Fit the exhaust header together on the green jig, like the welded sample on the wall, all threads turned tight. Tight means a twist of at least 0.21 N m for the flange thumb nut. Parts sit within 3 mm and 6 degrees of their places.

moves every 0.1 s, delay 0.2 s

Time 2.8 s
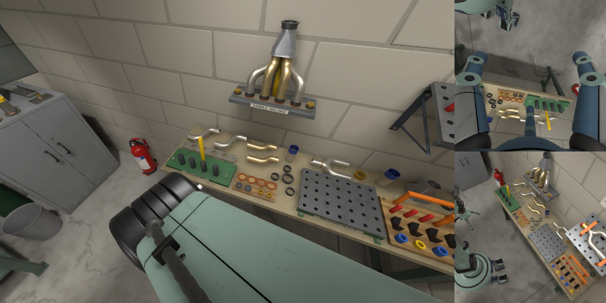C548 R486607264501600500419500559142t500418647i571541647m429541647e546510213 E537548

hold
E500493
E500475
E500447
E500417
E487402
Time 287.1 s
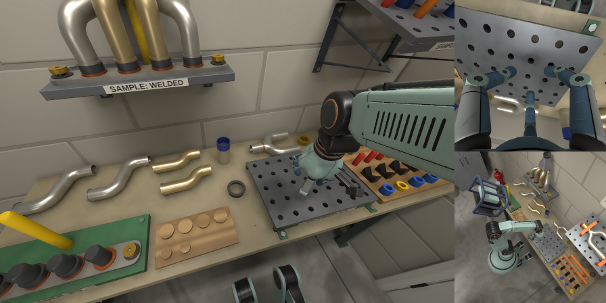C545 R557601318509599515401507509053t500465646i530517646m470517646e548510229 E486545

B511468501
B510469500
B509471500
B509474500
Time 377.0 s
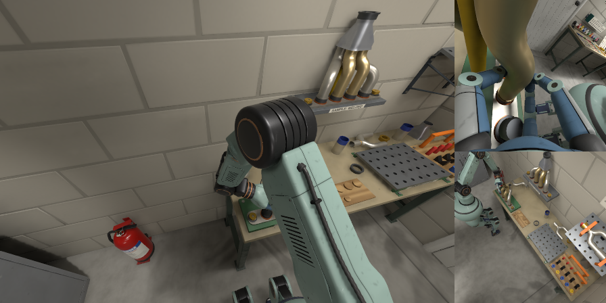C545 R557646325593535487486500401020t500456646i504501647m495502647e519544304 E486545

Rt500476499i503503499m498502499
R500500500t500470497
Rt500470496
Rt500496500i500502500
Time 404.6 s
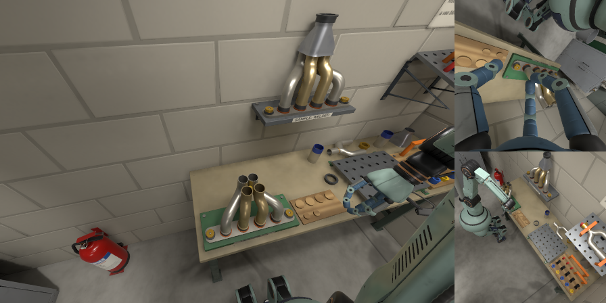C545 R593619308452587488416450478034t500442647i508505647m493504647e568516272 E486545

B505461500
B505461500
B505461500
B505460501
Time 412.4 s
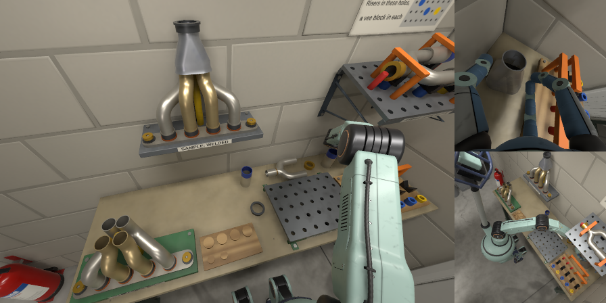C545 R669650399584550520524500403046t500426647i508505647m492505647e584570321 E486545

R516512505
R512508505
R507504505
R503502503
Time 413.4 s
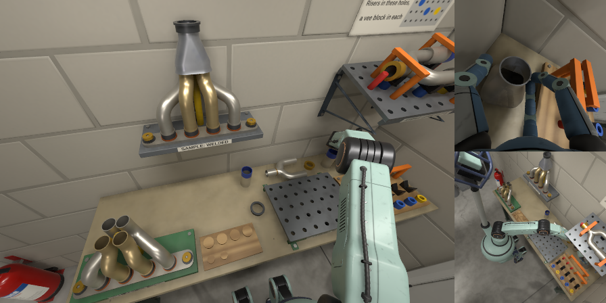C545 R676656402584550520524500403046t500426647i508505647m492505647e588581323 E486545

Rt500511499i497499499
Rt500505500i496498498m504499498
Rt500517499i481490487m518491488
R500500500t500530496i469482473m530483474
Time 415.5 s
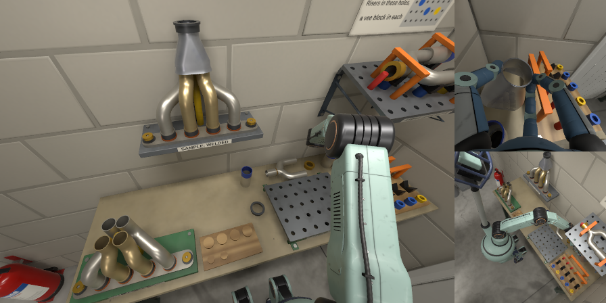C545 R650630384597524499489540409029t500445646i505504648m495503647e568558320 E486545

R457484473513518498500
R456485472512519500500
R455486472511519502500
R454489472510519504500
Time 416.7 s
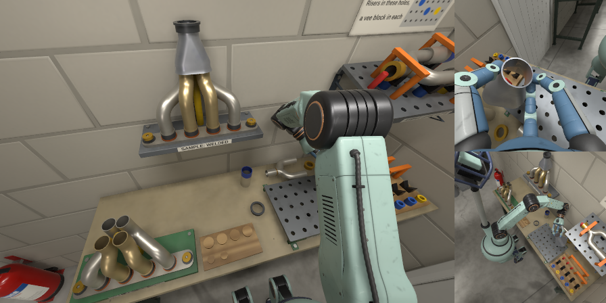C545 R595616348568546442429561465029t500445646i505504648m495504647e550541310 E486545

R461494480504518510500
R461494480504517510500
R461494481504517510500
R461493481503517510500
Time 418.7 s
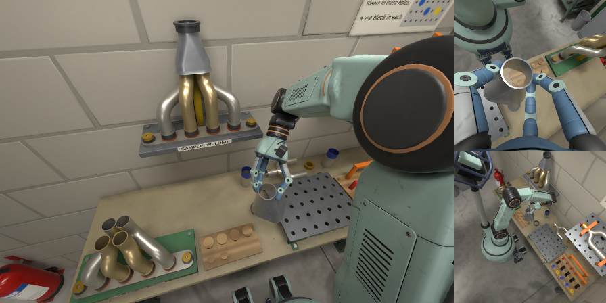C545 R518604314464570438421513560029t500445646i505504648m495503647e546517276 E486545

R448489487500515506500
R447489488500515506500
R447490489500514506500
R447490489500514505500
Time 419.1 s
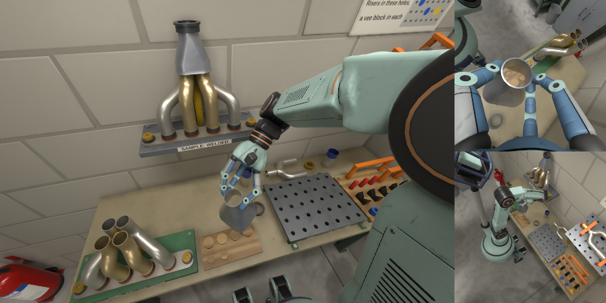C545 R495600308445567449437506577029t500445646i505504648m495503647e546514266 E486545

R447490491499513505500
R447491491499513505500
R446491492499512504500
R446492493499512504500
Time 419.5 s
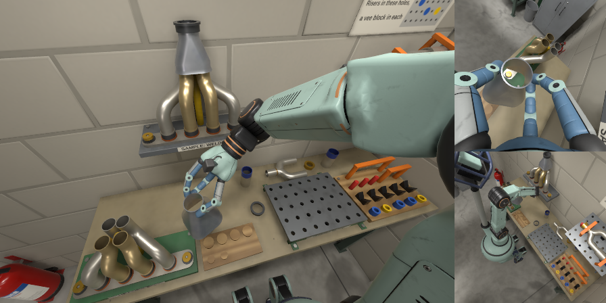C545 R472596304432562462453503588029t500445646i505504648m495503647e546512260 E486545

R446493494499512505500
R446493494498511505500
R446494494498511505500
R446496495498511505500
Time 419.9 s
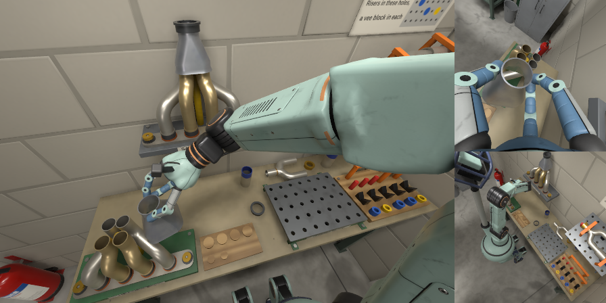C545 R448593301423558474469501595029t500445646i505504648m495503647e543513261 E486545

R451498496498509505500
R459501497499508504500
R475504498500505503500
R490506499
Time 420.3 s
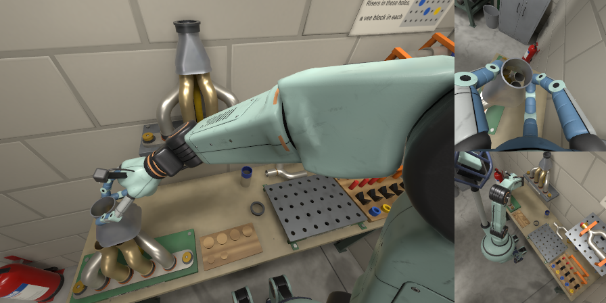C545 R426592300416552484482502598029t500445646i505504648m495503647e536514265 E486545

hold
R501501501
hold
R500499500499500500500
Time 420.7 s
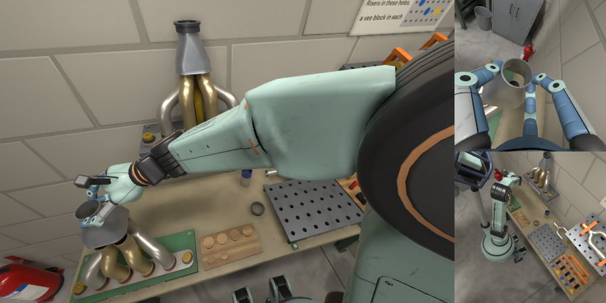C545 R421594299415551486485502599029t500445646i505504648m495503647e534515266 E486545

hold
hold
hold
R502501499
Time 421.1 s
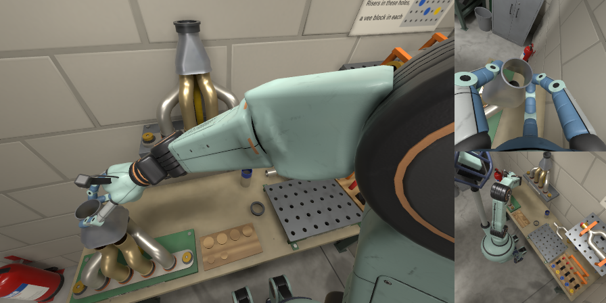C545 R421594299415551486485502599029t500445646i505504648m495503647e534515266 E486545

R503504497500501500500
R503507496500502500500
R504509496500502500500
R503509498
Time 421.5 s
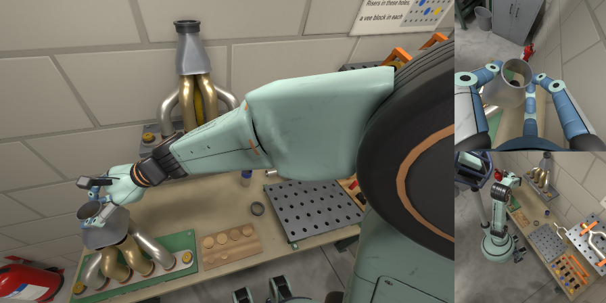C545 R422596299415551487486502599029t500445646i505504648m495503647e534515266 E486545

R501507499
R500508499
R501507499
R501507498501500500500
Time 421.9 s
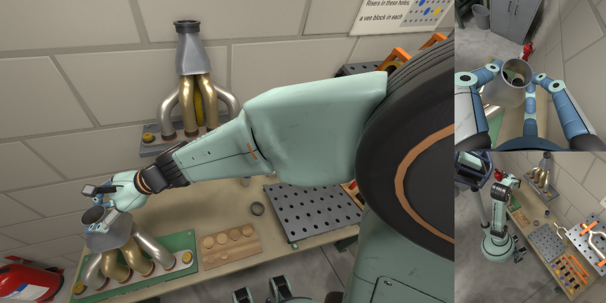C545 R423600298415551488487502599029t500445646i505504648m495503647e533516266 E486545

R501507498
R501506497501500501500
R501504497
R500502498
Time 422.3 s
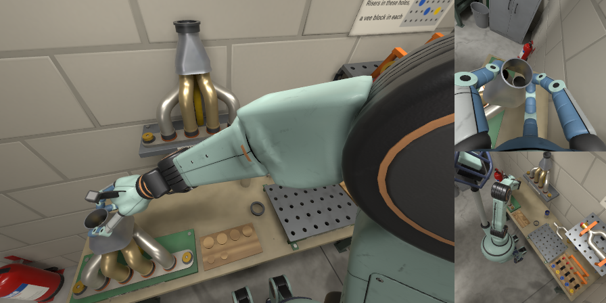C545 R423603297415551489488500599029t500445646i505504648m496504647e533516267 E486545

hold
hold
hold
R501500499t500512500i475484479m523486481
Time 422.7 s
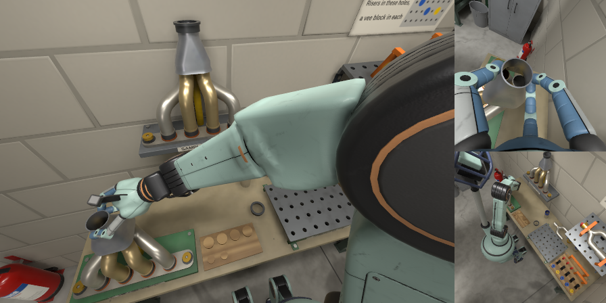C545 R423604297414551490488499599029t500445646i505504648m495504647e532516267 E486545

Rt500485499i504501499m496501500
Rt500481498
Rt500479496
Rt500489499m498501500
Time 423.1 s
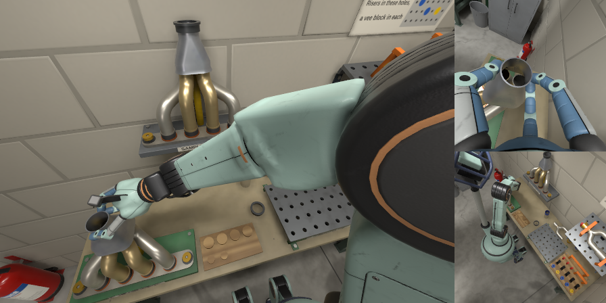C545 R423604297414550490487499599035t500437646i507503647m494503646e532516267 E486545

R500500500t500496501m497500500
Rt500501502i501498499
Rt500502502i500497499m497498500
Rt500502501
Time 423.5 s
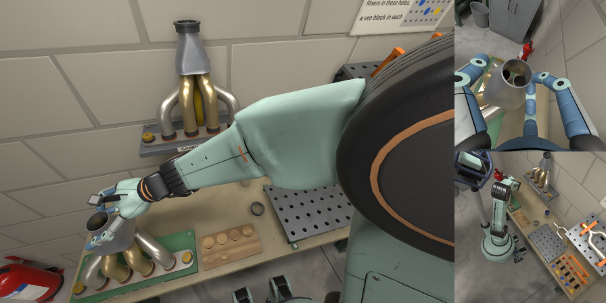C545 R423604297414550489487500599050t500422645i509506647m491506647e532516267 E486545

Ri499496499m500497500
Rm502497499
hold
hold
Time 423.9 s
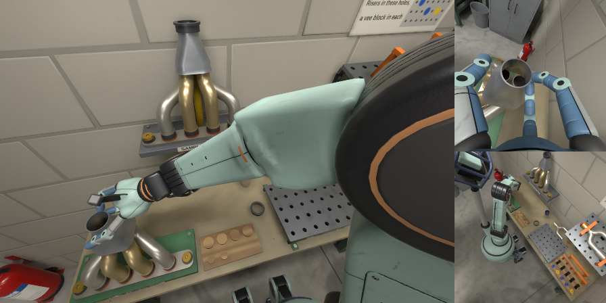C545 R423604297414550489487500599048t500424646i509504646m490504647e532516267 E486545

R501499502
R503498505
R510494505
R518490503i499503500m501502500
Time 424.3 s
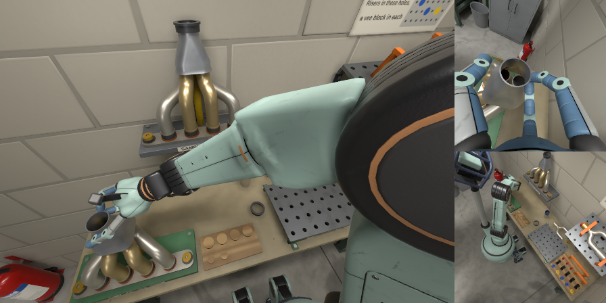C545 R423603298414550489487500599047t500424646i509503646m491503646e532516267 E486545

R521488502i499504501m501503501
R519489502i500503501
R511493502t500501500i501500500m500501500
Rt500501501
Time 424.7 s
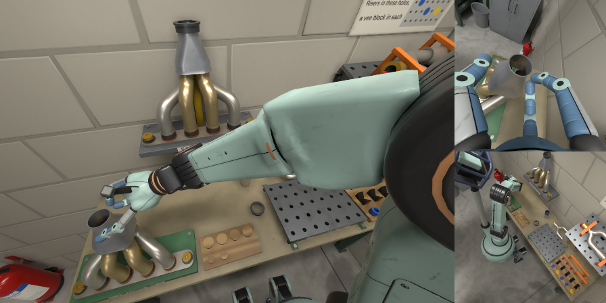C545 R431599299414550489488500599048t500424646i508506647m492506647e539514263 E486545

Rm500499500
hold
hold
hold
hold
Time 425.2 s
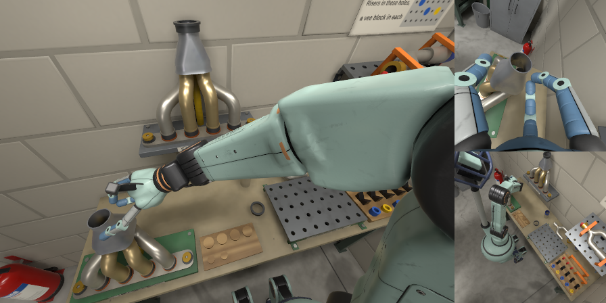C545 R432598299414550489487500599047t500425647i508505646m492505647e539513263 E486545

R506504502501499498500t500530500i528516501m471516500
R514508504503497496500i530517500m470517500
R525514508505495494500t500523499
R534520512506494491500
R539524514506493490500
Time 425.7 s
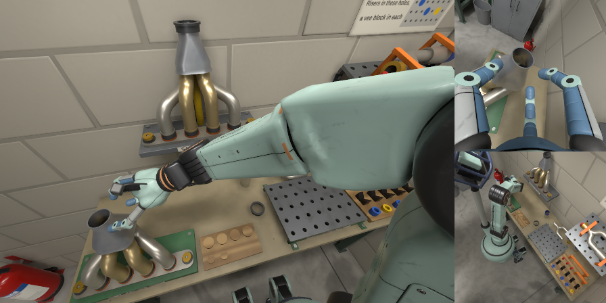C545 R437601301417554488484497599064t500452647i531518647m469518648e541513263 E486545

R541526515506492489500
R542526515507491488500
R542525515507491488500
R542525515506492488500
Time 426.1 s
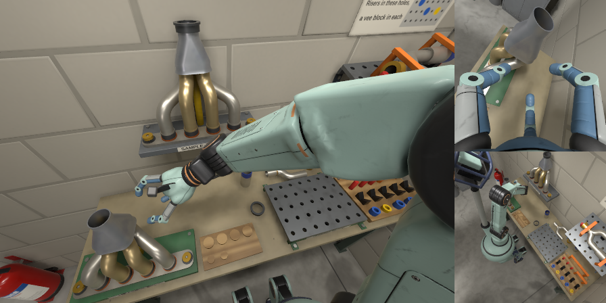C545 R454611307427567485472491596072t500455647i538522646m462522647e542514264 E486545

R542526515507492488500
R542525515507491487500
R542525515507491487500
R542525515507491487500
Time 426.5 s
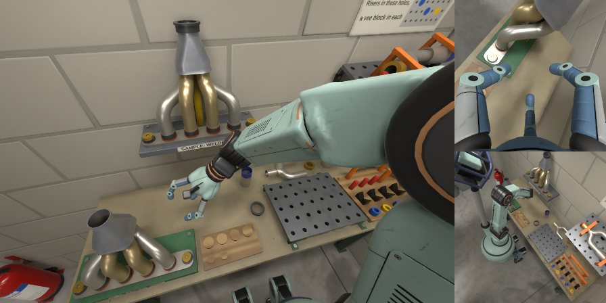C545 R473622313441579484459487590073t500455647i538522646m462522647e542515268 E486545

R541525515506492487500
R542525515506492487500
R541525515507491488500
R542526515507491488500
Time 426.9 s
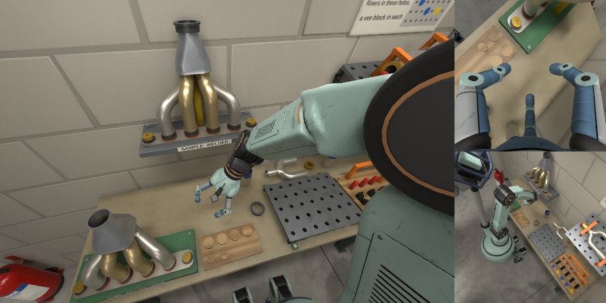C545 R492634320458590485445488583073t500455647i538522646m462522647e541516272 E486545

R542526515506491487500
R542526515507491487500
R541526515507491487500
R540526514507491487500
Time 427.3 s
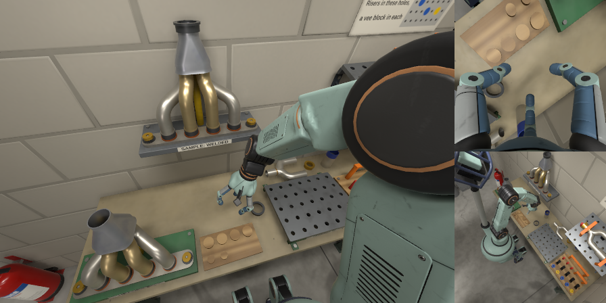C545 R511645326477597489432492573073t500455647i538522646m462522647e542519279 E486545

R539528514507491488500
R533530512506492490500
R524531509504494492500
R513524505503497495500
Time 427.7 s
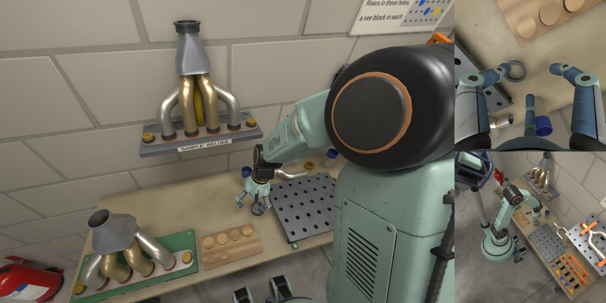C545 R528657332494600497422497562073t500455647i538522646m462522647e542523287 E486545

R505516501
R501508500
R500502500500500499500
R499500500
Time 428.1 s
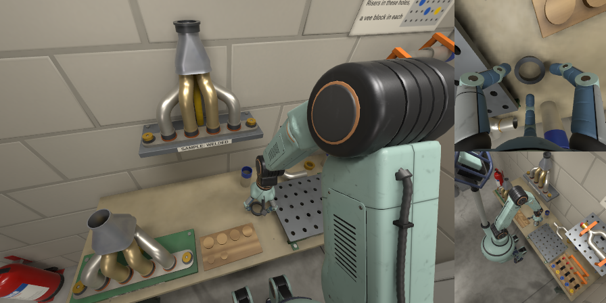C545 R534666334500600500419500559073t500455647i538522646m462522647e541527293 E486545

hold
R500500500
hold
hold
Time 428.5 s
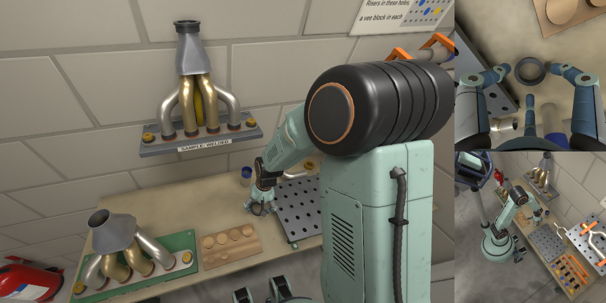C545 R533666334500600500419500559073t500455647i538522646m462522647e541527293 E486545

R500507500
R500514500
R500517500
R500515500
R500509500
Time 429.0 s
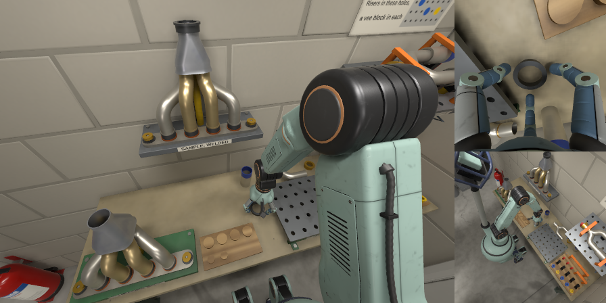C545 R533671334500600500419500559073t500455647i538522646m462522647e540530296 E486545

R500503500
hold
hold
Rt500505500i496498501m505497500
hold
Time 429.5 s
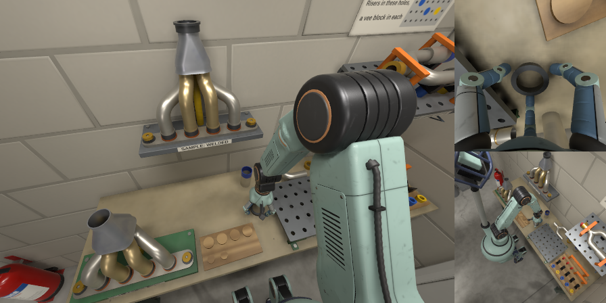C545 R533673334500600500419500559073t500455647i538522646m462522647e540532298 E486545

Rt500506500i496497500
Rt500506500i495497500m505497500
Rt500506500i495497500m505497500
Rt500506500i495497500m505497500
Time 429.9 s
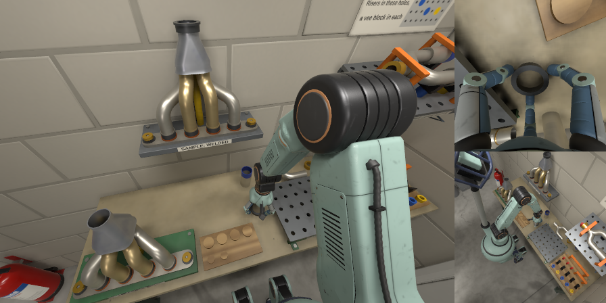C545 R533673334500600500419500559061t500462647i534519647m467519647e540532298 E486545

Rt500501500i499499500m502499500
Rt500506498i493496498m507496498
Rt500510496i487492495m513492495
Rt500514495i482490493m518490493
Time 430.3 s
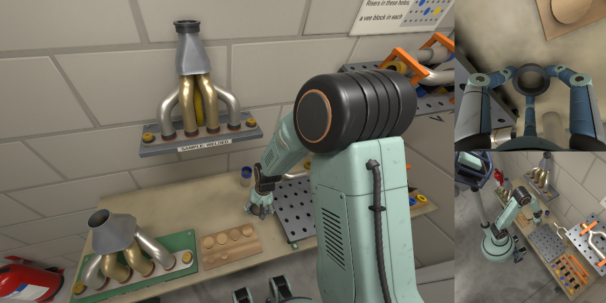C545 R533673334500600500419500559054t500465647i531518647m470517647e540532298 E486545

hold
hold
R500495500
R499487499
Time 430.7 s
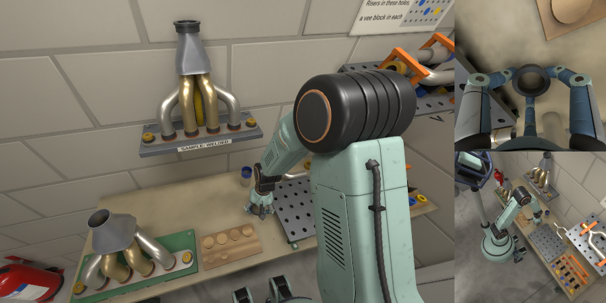C545 R533673334500600500419500559050t500468646i530517646m471516646e540532298 E486545

R491475496500499500500
R481466493499498500500
R471463489499497500500
R464464487499497501500
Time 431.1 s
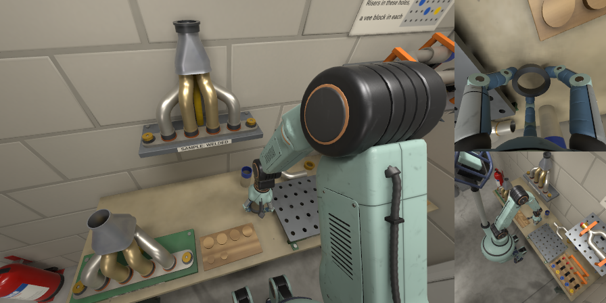C545 R529663333500600500419500558050t500468646i530518646m471516646e539526290 E486545

R462465486499496501500
R460466486499496500500
R459467485499496500500
R460469485499496501500
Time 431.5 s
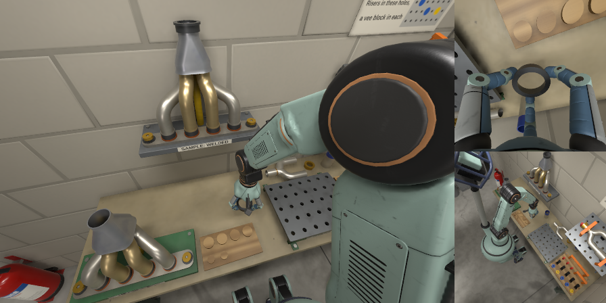C545 R513648327500600499415501553050t500468646i530518646m471516646e538519277 E486545

R460468485499496501500
R460468485499496501500
R460468485499497501500
R459468485499497501500
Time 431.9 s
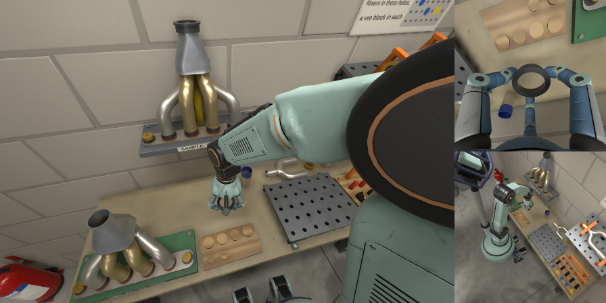C545 R496634320500600499412501548050t500468646i530518646m471516646e538516269 E486545

R460469485499496501500
R460469485499496501500
R460468485499496501500
R460469485499497501500
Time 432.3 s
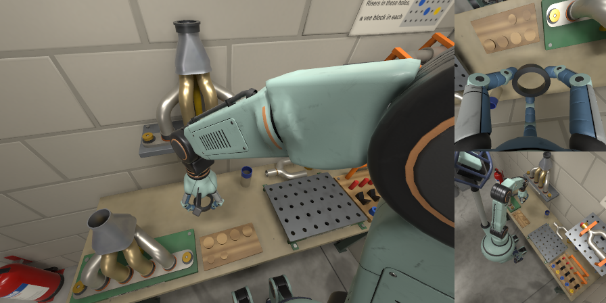C545 R478620313500600498410501544050t500468646i530518646m471516646e536515266 E486545

R459470485499497500500
R459470485499496500500t500511497m517492493
R458471484499496501500
R458473484499496501500
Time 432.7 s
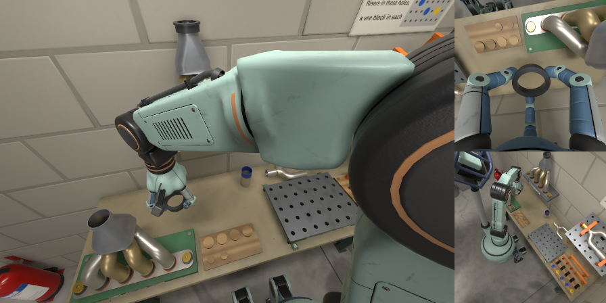C545 R460606306500600497408501539050t500468646i530517646m472516646e531516266 E486545

R456474483499496500500
R456476483500496500500
R455480483500496500500
R456484483500496500500
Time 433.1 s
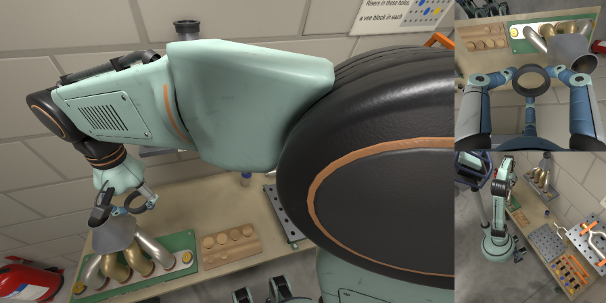C545 R441594299501600497406502533050t500468646i530517646m472517646e519520267 E486545

R461492485500497500500
R469499488500497500500
R483506494
R494509498
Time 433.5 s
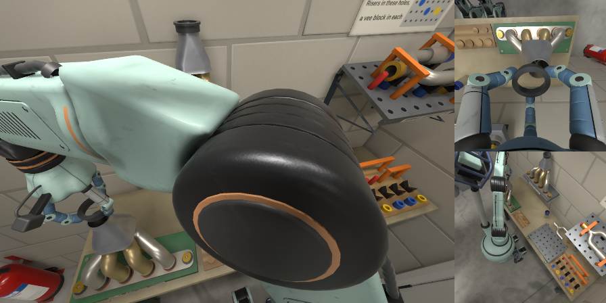C545 R424590293502600497404503528050t500468646i530517646m472517646e505527267 E486545

R500506500
hold
hold
hold
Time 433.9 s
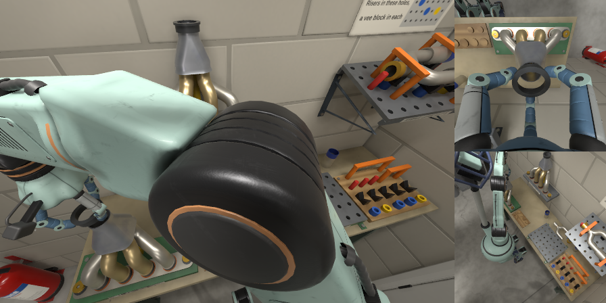C545 R422593292501600497404502528050t500468646i530517646m472517646e504528267 E486545

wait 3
R500502500
R500505501
R501510502501500501500
R501513502501500502500
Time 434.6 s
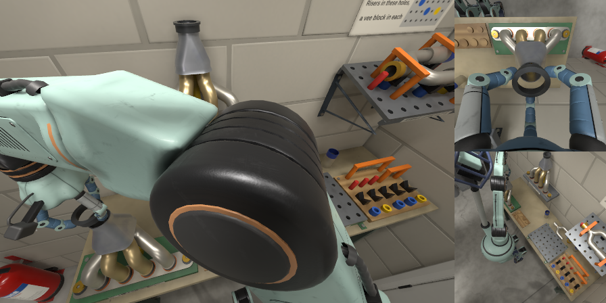C545 R422594292501600497404502528050t500468646i530517646m472517646e504528267 E486545

R501512501500500502500
R500511500500500502500
R500509500
R500508500
